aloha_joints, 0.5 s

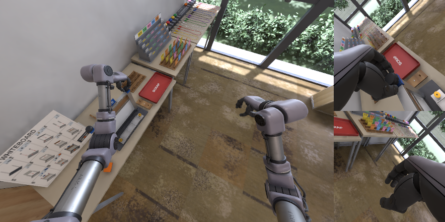R joints 14 39 121 36 -92 19, 500 -399 347, 0 0 -100, 100 0 0, 33, tips 15 23 124, 23 70 125, 5 71 125, -11 40 66, -27 37 59. L joints 47 7 73 27 -90 -33, 677 263 318, 0 1 -100, -81 59 1, 27, tips 15 -26 124, 22 -68 125, 5 -68 125, -12 -42 56, -28 -40 51. Torso joints 532. Base. Head 0 63. Camera 223 0 885, 45 0 -89, 0 -100 0
[0.823, 0.115, 1.274, 0.465, -1.571, -0.573, 0.28, 0.015, -0.026, 0.124, 0.022, -0.068, 0.125, 0.005, -0.068, 0.125, -0.012, -0.042, 0.056, -0.028, -0.040, 0.051, 0.238, 0.686, 2.116, 0.622, -1.598, 0.335, 0.34, 0.015, 0.023, 0.124, 0.023, 0.070, 0.125, 0.005, 0.071, 0.125, -0.011, 0.040, 0.066, -0.027, 0.037, 0.059, 0.532, 0.000, 0.000, 0.000, 0.000, 1.100]

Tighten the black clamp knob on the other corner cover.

[0.931, 0.157, 1.087, 0.659, -1.654, -0.902, 0.29, 0.014, -0.025, 0.124, 0.022, -0.069, 0.125, 0.005, -0.069, 0.125, -0.012, -0.042, 0.056, -0.028, -0.040, 0.051, 0.236, 0.689, 2.118, 0.623, -1.598, 0.336, 0.34, 0.015, 0.022, 0.124, 0.023, 0.071, 0.125, 0.005, 0.071, 0.125, -0.011, 0.040, 0.066, -0.027, 0.038, 0.059, 0.532, 0.000, 0.000, 0.000, -0.001, 1.100]
